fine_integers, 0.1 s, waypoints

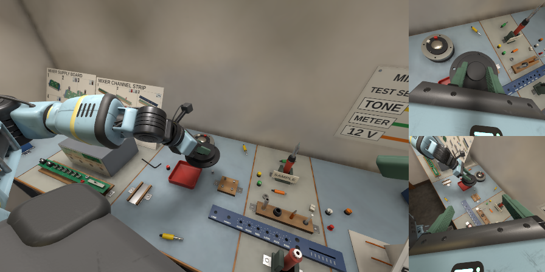R 384 -76 446, 40 69 -61, 92 -29 27, 110. L 503 250 178, 64 -30 -71, -43 -90 -1, 42. Base. Head 30 38. Camera 163 43 537, 68 39 -62, 50 -87 0
38352,-7618,44627,-19754,-16549,-11906,11000,50345,25003,17815,26943,-6069,11193,4205,0,0,0,5248,6635

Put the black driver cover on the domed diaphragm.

38322,-7595,44662,-19768,-16540,-11886,11000,51432,26895,17015,26989,-5962,11164,3424,0,13,-1,5072,6608
